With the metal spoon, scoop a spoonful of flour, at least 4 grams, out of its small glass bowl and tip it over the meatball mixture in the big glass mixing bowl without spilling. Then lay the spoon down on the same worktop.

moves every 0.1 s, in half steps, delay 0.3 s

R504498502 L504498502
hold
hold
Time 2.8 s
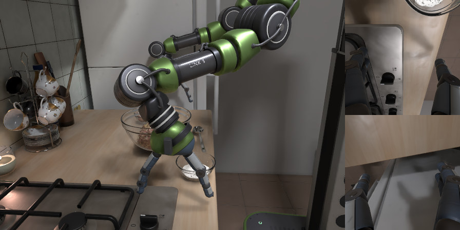C519 R498582551500600500402500521126t500425646i512574647m488574647e562496556 L496582376500600500598500479126t500575645i512426647m488426647e552501420

L501496502
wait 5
L504496502t500499500i500501500m500501500
L504492502498502504500t500491500i500509500m500509500
L504484502495504509500t500488500i500512500m500512500
L505474503491502518500t500489500i500511500m500511500
L508466506487498529500t500489500i500511500m500511500
L512456511483486540500t500489500i500511500m500511500
L515448519484470550500t500489500i500511500m500511500
L518446524488452554500t500489500i500511500m500511500
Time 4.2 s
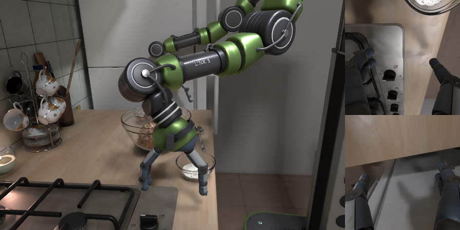C519 R498582551500600500402500521126t500425646i512574647m488574647e562496556 L496578376492600496597507478103t500561646i512441647m488441647e559507423

L520452530493440555500t500489497i500511496m500511496
L518460532502430550500t500489492i500511491m500511491
L520468533511424545500t500488486i500513485m500513485
L520472533521422538500t500488487i500511488m500511488
L520478533527420532500t500489492i500511493m500511493
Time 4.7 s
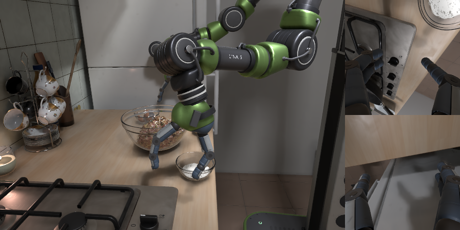C519 R498581551500600500402500521126t500425646i512574647m488574647e562496556 L498569381462590480591540507066t500543643i512459643m488459643e579518433

L520480533533420527500t500489496i500510497m500510497
L519484536536420522500t500491498
L521486538541420515500t500494499i500506499m500506499
L521488538544420510500t500495500i500505500m500505500
L522488539549422503500t500498500i500501500m500501500
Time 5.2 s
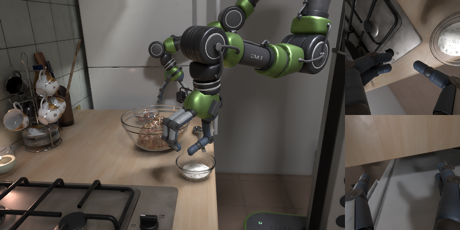C519 R498581551500600500402500521126t500425646i512574647m488574647e562496556 L501564387455585471560552560032t500525630i512476631m488476631e588521438

L522490542550424498500t500493497i500505499m500505499
L524492545551426489500t500498499i500501500m500501500
L526496551551428484500t500495498i500504499m500504499
L529498557551430474500t500502502i500500501m500500501
L531502563549430468500
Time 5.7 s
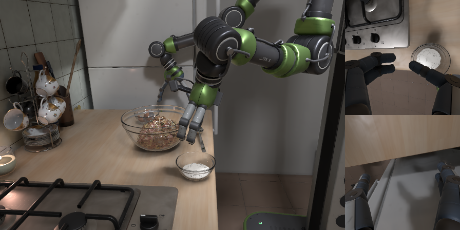C519 R498582551500600500402500521126t500425646i512574647m488574647e562496556 L505563395468592479514527595019t500518628i512481630m488481630e591521439

L535506567541426469500
L537510570534422472500
L538512572524418482500
L538516572518414490500
L538520572513410494500
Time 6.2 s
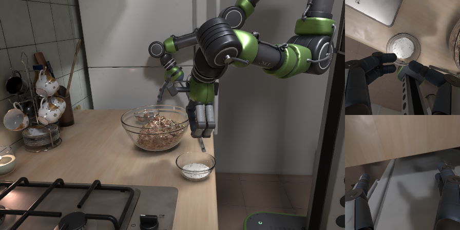C519 R498582551500600500402500521126t500425646i512574647m488574647e562496556 L512564408493600500465498594021t500520630i512482631m488482631e593522440

L538524572512408498500
L537530573512410498500
L536536572512410498500
L533542569510416497500
L529546564509424498500
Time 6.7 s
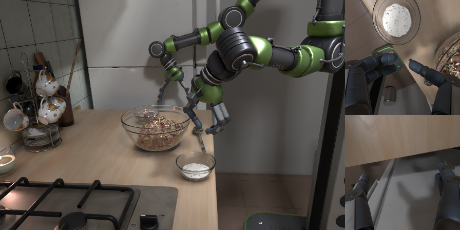C519 R498581551500600500402500521126t500425646i512574647m488574647e562496556 L519568423496600507417492555021t500520630i512482631m488482631e611522452

L524548555506440498500
L518546547504456499500
L512542537503474500500
L509534526
L507522515500494500500
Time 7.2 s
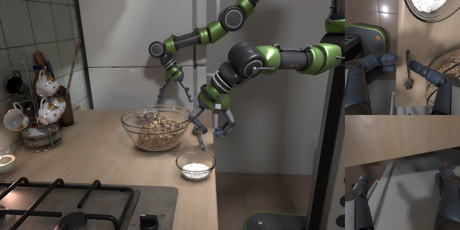C519 R498581551500600500402500521126t500425646i512574647m488574647e562496556 L524578435494599511400493507021t500520630i512482631m488482631e627519456

hold
L503502503
hold
R503498500
hold
